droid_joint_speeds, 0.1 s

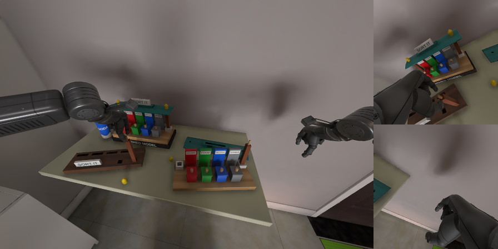R joints 115 79 -106 102 70 -66 44, 498 -465 120, 0 0 -100, 95 -31 0, 37, tips 15 11 124, 15 83 126, 6 43 74, -10 40 66, -21 39 59. L joints 128 58 -112 115 75 -73 68, 495 258 177, 0 0 -100, -99 -16 0, 14, tips 15 -26 124, 15 -67 125, 7 -43 74, -10 -40 65, -21 -39 59. Torso joints 255. Base. Camera 119 2 501, 81 2 -58, 3 -100 0

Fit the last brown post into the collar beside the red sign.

[0.00, 0.00, 0.00, 0.00, 0.00, 0.00, 0.00, 0.61, 0.000, 0.000, 0.000, 0.000, 0.000, 0.000, 0.000, 0.000, 0.000, 0.000, 0.000, 0.000, 0.000, 0.000, 0.000, -0.13, 0.03, -0.04, 0.06, -0.16, 0.08, 0.09, 0.83, 0.000, 0.000, 0.000, 0.000, 0.000, 0.000, 0.000, 0.000, 0.000, 0.000, 0.000, 0.000, 0.000, 0.000, 0.000, 0.000, 0.000, 0.000, 0.00]
